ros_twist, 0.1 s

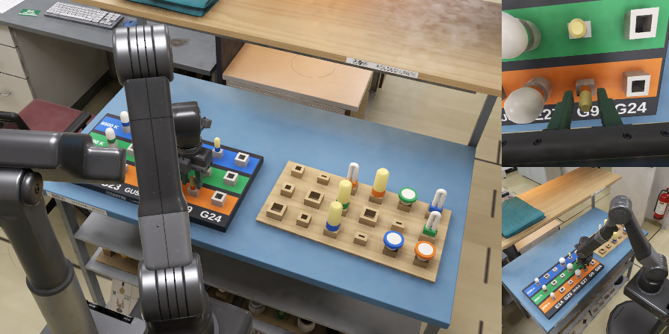R 468 167 931, 0 0 -100, 0 -100 0, 31. Base. Camera -411 -335 1997, 66 25 -71, 36 -93 1

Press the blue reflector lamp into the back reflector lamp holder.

twist: {linear: {x: -0.001, y: -0.008, z: 0.122}, angular: {x: 0.00, y: 0.00, z: 0.00}}
gripper: {position: 0.032}
cmd_vel: {linear: {x: 0.000, y: 0.000}, angular: {z: 0.00}}
